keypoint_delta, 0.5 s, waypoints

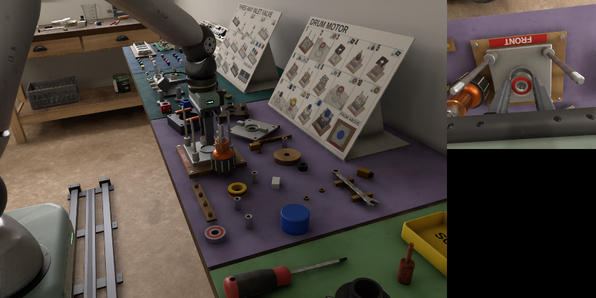R -66 382 810, 0 100 0, -30 0 95, 33. Camera 442, -3 46 89, 100 7 0

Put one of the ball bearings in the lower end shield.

R500514500497499509503499490
